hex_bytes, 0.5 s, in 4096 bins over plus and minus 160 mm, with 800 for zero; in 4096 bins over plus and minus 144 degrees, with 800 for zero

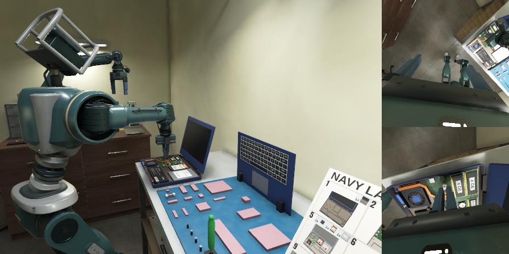R -150 446 1262, 0 100 1, 93 0 36, 6. L -430 84 1362, 0 100 0, 79 0 -62, 110. Base. Camera 490, 0 21 98, 100 1 0

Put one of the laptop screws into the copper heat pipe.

81E7F18BC800800800F6E800800800800800800000800800800
